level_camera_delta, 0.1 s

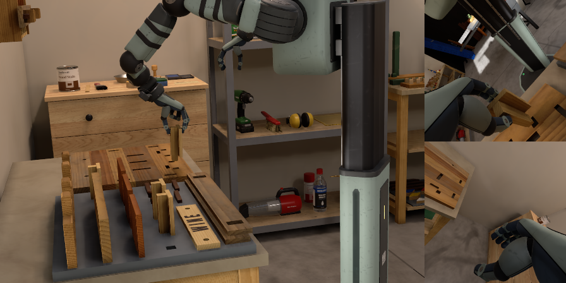R 56 266 2302, -1 100 0, -96 -1 28, 50, tips 13 8 105, 18 71 106, 3 71 105, -10 72 102. L -132 398 1868, 1 100 1, -98 1 -22, 28, tips 13 -19 104, 20 -59 106, 5 -60 105, -8 -36 47. Base. Camera 540, -1 23 97, 100 5 0

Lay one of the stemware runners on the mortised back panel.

R500500499500500500500t500500500i500500500m500499500 L500515505501500500485t501490498i499507499m500504499r500501501 B500500500
